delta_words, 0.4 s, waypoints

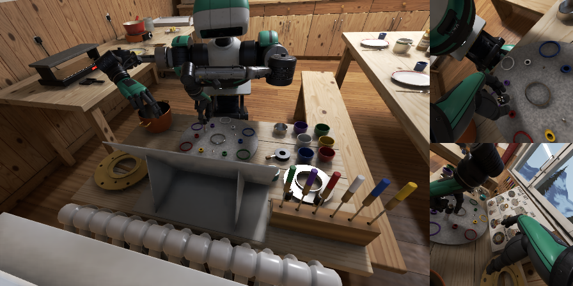R -268 375 607, 20 97 -16, 73 -26 -63, 96, tips 15 -12 123, 23 106 124, 6 106 125, -10 40 67, -21 39 60. L -82 479 686, -13 95 -28, -40 -31 -87, 30, tips 15 -24 125, 23 -69 125, 7 -69 125, -10 -40 65, -22 -39 58. Base. Camera 1261, -5 67 74, 100 7 0

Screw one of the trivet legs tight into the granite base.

R right 1t500500500i500500500m500500500r500500500l500500500 L right 0 ccw 34 close 1t500500500i500500500m500500500r500500499l501500501 B500500500
